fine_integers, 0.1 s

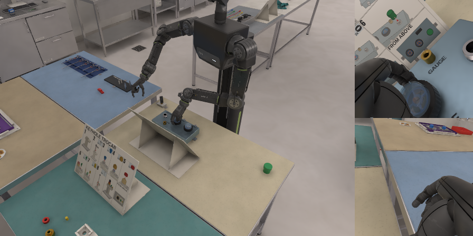R 439 -332 160, 22 41 -88, 88 -47 0, 32, tips 13 8 104, 13 70 105, 5 37 62, -8 34 55, -18 33 50. L 326 -43 70, -1 0 -100, -99 -13 1, 56, tips 13 -6 105, 20 -74 106, 5 -74 105, -8 -34 55, -18 -32 50. Base. Camera 1054 987 1154, -44 -62 -64, -81 59 -2
43942,-33187,16024,-24249,-14576,-6011,3236,1307,845,10434,1259,7002,10541,537,3680,6198,-815,3415,5522,-1825,3263,4970,32568,-4293,7030,23556,-20693,-40,5575,1291,-560,10462,1995,-7376,10560,543,-7415,10491,-836,-3376,5510,-1786,-3248,4996,0,0,0

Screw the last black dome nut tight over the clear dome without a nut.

43920,-33204,16029,-24252,-14577,-6003,3232,1312,811,10435,1263,7065,10535,539,3681,6207,-816,3419,5534,-1809,3291,4919,32598,-4346,7034,19548,-24513,-89,3846,1341,-2019,10362,1944,-6737,10552,542,-6458,10451,-837,-3376,5310,-1736,-3298,4846,0,10,-1
